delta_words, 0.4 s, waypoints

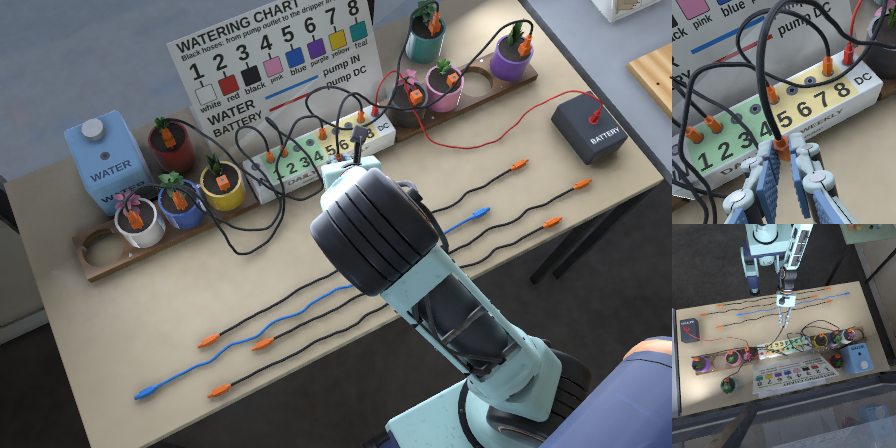R 1 1034 580, -14 74 66, 98 0 22, 12. Base. Camera 1200, -1 92 40, 100 1 0

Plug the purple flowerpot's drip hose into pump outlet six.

R left 10 down 41 away 71 tipaway 3 ccw 3 tipleft 1 close 12 B500500500
